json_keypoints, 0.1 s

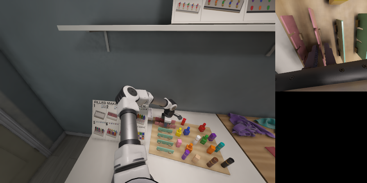R 757 -174 42, 1 0 -100, -99 14 -1, 18. Base. Camera 258 9 711, 82 8 -57, 10 -99 0
{"arm": {"points": [755.7, -174.7, 162.0, 775.4, -177.1, 42.2, 738.0, -171.8, 41.9]}, "base": [0.0, 0.0, 0.000]}

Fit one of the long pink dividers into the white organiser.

{"arm": {"points": [755.6, -174.6, 162.3, 766.6, -175.8, 42.4, 746.4, -173.0, 42.2]}, "base": [0.0, -0.2, 0.000]}
